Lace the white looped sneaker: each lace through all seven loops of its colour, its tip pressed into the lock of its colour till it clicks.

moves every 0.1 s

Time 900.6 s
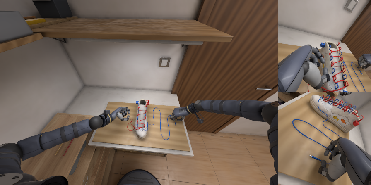C544 R569667343500600500402500517005t518532607i518562608m507543574r490540566l478539560e612562290 L482640338587550499500498400005t517467606i518439607m506456574r490460566l479461560e378597268

R499514489500501500500e505513493
R499512493e504512493 L500499500
R499510497e502512495
R500507499
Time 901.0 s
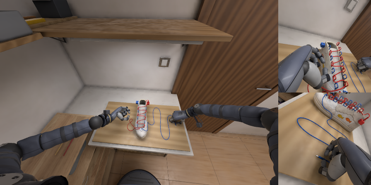C544 R569671340500600499402500518005t518532607i518562608m507543574r490540566l478539560e614567287 L482640338587550499500498400005t517467606i518439607m506456574r490460566l479461560e378597268

R500505500
hold
hold
Rt500504500i500496500
Rt500505500i500495500
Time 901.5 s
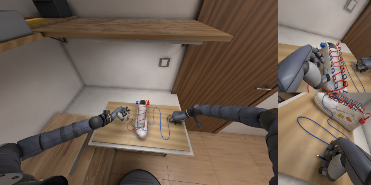C544 R569672340500600500402500518005t518532607i518561608m507543574r490540566l478539560e613569288 L482640338587550499500498400005t517467606i518439607m506456574r490460566l479461560e378597268

hold
Ri501495500
R501500499i501495500
Rt500501500i501495500
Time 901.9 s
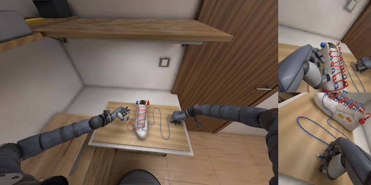C544 R569672340500600500402500518000t518537607i519555608m507543574r490540566l478539560e613568287 L482640338587550499500498400005t517467606i518439607m506456574r490460566l479461560e378597268

Rt499502500i500495500
R500501500t500499499i500499499
Rt500501498i500497498m500500499r500500499l500500499
Rt501504497i501496497m500500497r500500497l501500497
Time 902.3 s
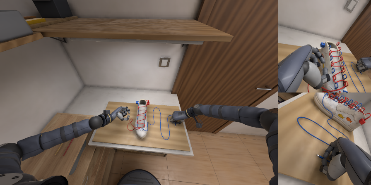C544 R569672340500600500402500518000t518536606i519553608m507543574r490540566l478539559e614568288 L482640338587550499500498400005t517467606i518439607m506456574r490460566l479461560e378597268

hold
Rt501505498i501495498m500500497r500500497
Rm500500497r500500497l501501497
Rm500500497
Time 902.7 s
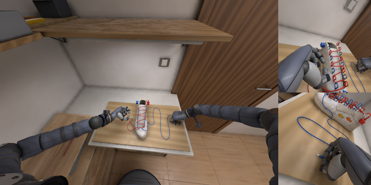C544 R569672340500600500402500518000t518537606i519553608m507543570r490540562l479539556e613568287 L482640338587550499500498400005t517467606i518439607m506456574r490460566l479461560e378597268

Rt500505498m500500497r500500497
R501500500i501495497m500500497r500501497l500500498
R501499500
R500498500m500500497r500501497l500500498
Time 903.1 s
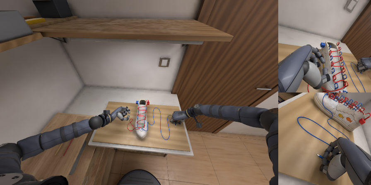C544 R569672340500600499402500518000t518538606i519553608m507543566r490541558l479540553e613568287 L482640338587550499500498400005t517467606i518439607m506456574r490460566l479461560e378597268

R500495500
R500492500
R498491499501502501500m500501498r499501499l500501499
R494491497501504503500
